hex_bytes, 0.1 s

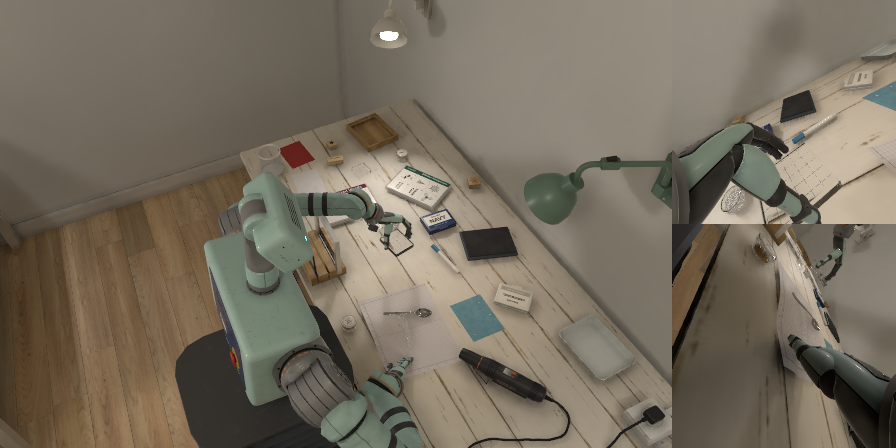R 86 1472 737, 21 98 -7, 33 -1 94, 24, tips 47 87 62, 22 120 82, 3 128 86. L 113 1381 1188, 22 94 -27, -86 5 -50, 67, tips 13 8 104, 18 -71 105, 4 -71 106. Base. Camera 1462, -4 74 67, 100 6 0

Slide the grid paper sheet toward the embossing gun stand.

800800800800800800E068008008008028007F38008008008008008008008008005CE800800800800800800800800800800800800
